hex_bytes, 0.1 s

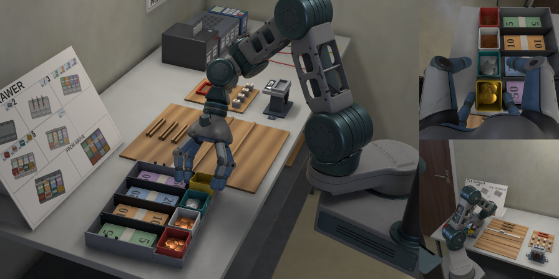R 17 842 1162, -17 80 -57, -52 42 74, 100, tips 0 -61 157, 60 0 157, 0 59 157, -58 0 157. Camera 909, 2 53 85, 100 -4 0

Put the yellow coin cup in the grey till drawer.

8008008008008008005BE800800800800800800800800800800800800
